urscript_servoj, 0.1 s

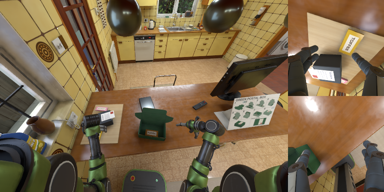R joints 27 -6 126 46 -103 108, 433 -300 124, 17 0 -99, -49 -87 -9, 126, tips 0 -75 145, 12 74 146, -12 74 147. L joints 20 -9 128 -32 -105 -103, 387 373 107, 20 -9 -98, -26 95 -14, 84, tips 0 50 146, 12 -52 147, -12 -51 147. Torso joints 665. Base. Camera 111 5 840, 68 4 -74, 6 -100 0
servoj([0.4674, -0.1067, 2.2036, 0.8008, -1.7959, 1.8812]) # right
rq_move(0) # right
set_thumb([0.000, -0.075, 0.145]) # right
set_index([0.012, 0.074, 0.146]) # right
set_middle([-0.012, 0.074, 0.147]) # right
servoj([0.3554, -0.1509, 2.2342, -0.5654, -1.8280, -1.8028]) # left
rq_move(85) # left
set_thumb([0.000, 0.050, 0.146]) # left
set_index([0.012, -0.052, 0.147]) # left
set_middle([-0.012, -0.051, 0.147]) # left
set_torso([0.665])
set_base([0.000, 0.000, 0.0000])

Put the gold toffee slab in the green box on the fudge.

servoj([0.4680, -0.1074, 2.2048, 0.8009, -1.7964, 1.8810]) # right
set_middle([-0.012, 0.074, 0.146]) # right
servoj([0.3813, -0.0776, 2.1686, -0.6533, -1.7746, -2.1144]) # left
rq_move(90) # left
set_thumb([0.000, 0.047, 0.146]) # left
set_index([0.012, -0.050, 0.147]) # left
set_middle([-0.012, -0.049, 0.147]) # left
set_base([0.000, 0.000, 0.0001])
